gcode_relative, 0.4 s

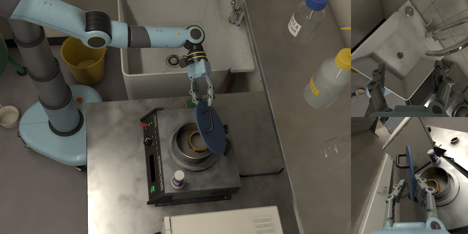R 624 -450 286, 9 -94 -32, -79 12 -60, 21. L 601 241 276, 41 0 -91, 64 -71 29, 104. Camera 390 -1029 1378, 11 44 -89, 99 -11 6

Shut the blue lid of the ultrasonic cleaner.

T1 G91 G1 X-27.4 Y0.4 Z-24.5 A-1.3 B-11.8 C-4.0 S20.7
